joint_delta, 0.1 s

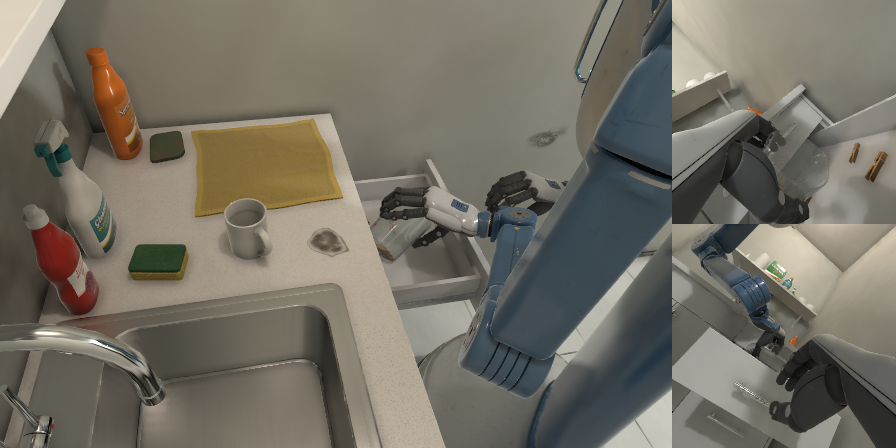R joints -39 30 -12 80 -17 61 23, 252 -260 88, 57 56 -60, 43 42 80, 30, tips 21 41 177, 30 92 178, 6 92 178, -18 93 173, -39 95 156. L joints 4 15 -81 91 -73 -90 95, 439 -24 145, 64 24 -73, -74 -3 -67, 107, tips 22 -4 177, 29 -132 178, 6 -131 178, -18 -127 172, -39 -127 155. Torso joints 564. Camera 138 781 989, 37 -59 -71, -83 -56 3

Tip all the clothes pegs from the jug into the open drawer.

R500500500499500500500501t500499500i501500500m500500500r500500500l500500500 L496493479473468467432485t499478500i500512501m500507500r500502500l499498499
